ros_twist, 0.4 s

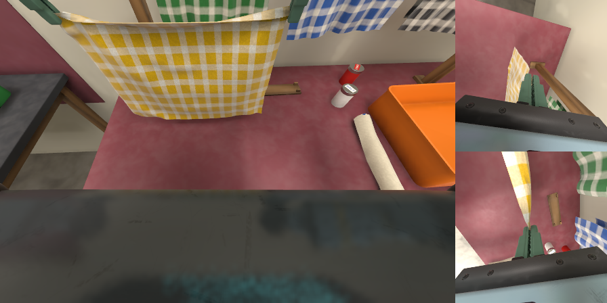R 539 -124 1143, 17 0 -99, 99 2 17, 2. L 534 326 1142, 31 0 -95, 95 1 31, 2. Base. Head 0 63. Camera 182 0 1276, 45 0 -89, 0 -100 0

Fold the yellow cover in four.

right_twist: {linear: {x: 0.000, y: 0.000, z: 0.000}, angular: {x: 0.00, y: 0.00, z: 0.00}}
right_gripper: {position: 0.000}
left_twist: {linear: {x: 0.000, y: 0.000, z: 0.000}, angular: {x: 0.00, y: 0.00, z: 0.00}}
left_gripper: {position: 0.000}
cmd_vel: {linear: {x: 0.000, y: 0.000}, angular: {z: 0.000}}
head: {pan: 0.00, tilt: 0.00}
